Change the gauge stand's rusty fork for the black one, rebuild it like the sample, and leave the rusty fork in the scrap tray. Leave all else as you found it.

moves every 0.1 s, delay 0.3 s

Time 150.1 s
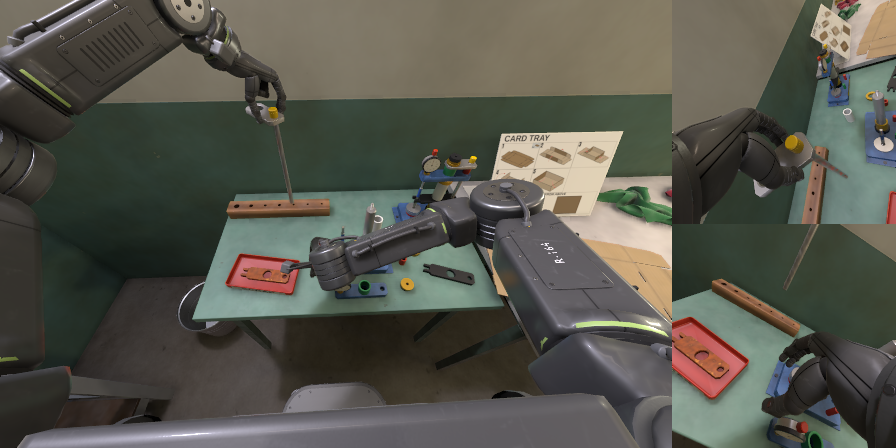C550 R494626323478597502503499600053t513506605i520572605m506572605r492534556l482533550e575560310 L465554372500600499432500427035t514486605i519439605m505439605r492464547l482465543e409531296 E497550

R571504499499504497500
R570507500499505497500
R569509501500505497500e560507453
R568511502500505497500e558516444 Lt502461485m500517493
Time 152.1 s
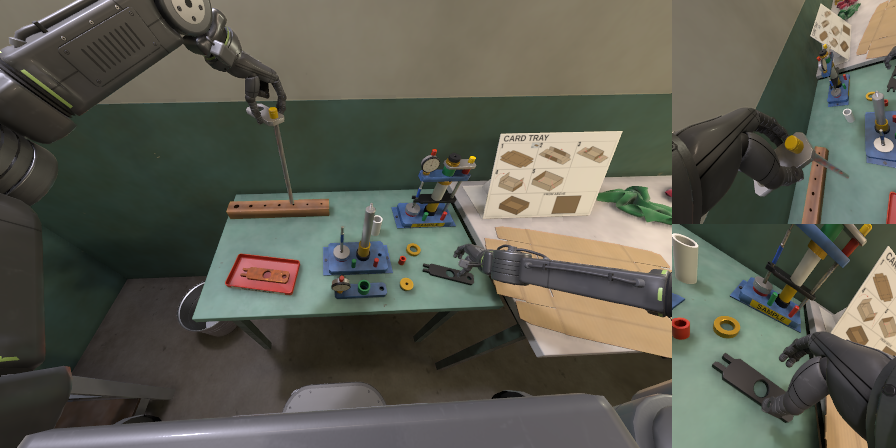C550 R597656336490599504528499596053t513506605i520572605m506572605r492534556l482533550e623562265 L465554372500600499432500427035t513486605i519439605m506439605r492464547l482465543e409531297 E497550

hold
R499501499
hold
hold
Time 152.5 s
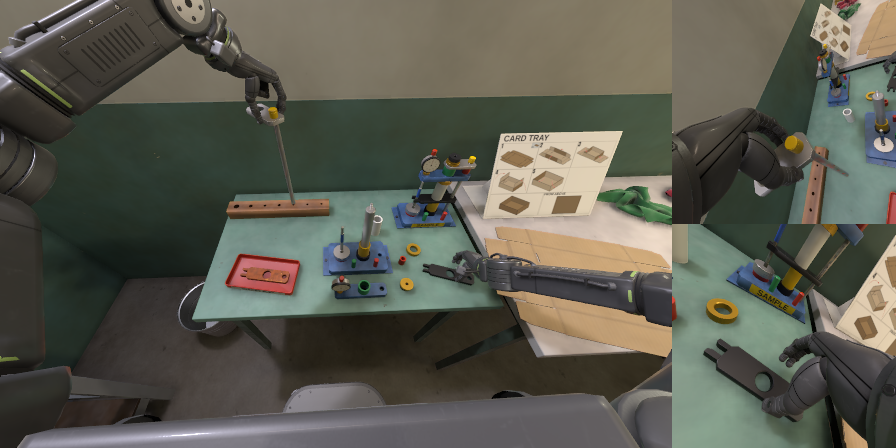C550 R598663336490599504529499596053t513506605i520572605m506572605r492534556l482533550e621565267 L465554372500600499432500427035t513486605i519439605m506439605r492464547l482465543e409531296 E497550

hold
hold
hold
R499498499
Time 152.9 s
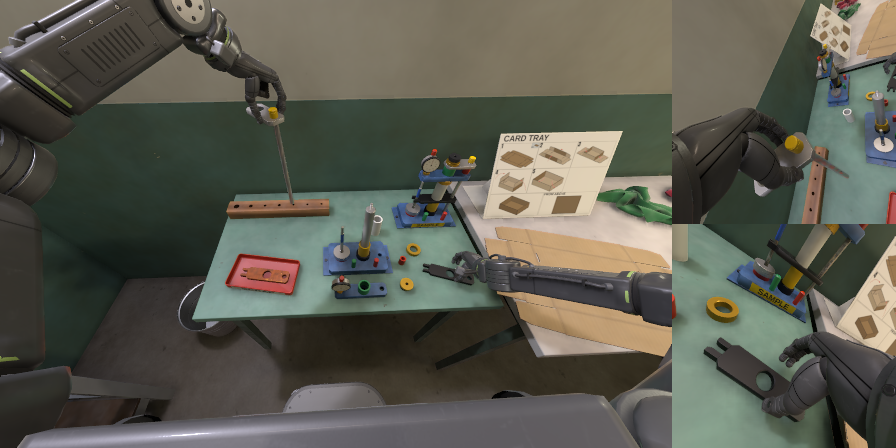C550 R598663337490599504529499596053t513506605i520572605m506572605r492534556l482533550e621565267 L465554372500600499432500427035t513486605i519439605m506439605r492464547l482465543e409531297 E497550

hold
hold
hold
R499501499t500503500i500497500m500497500
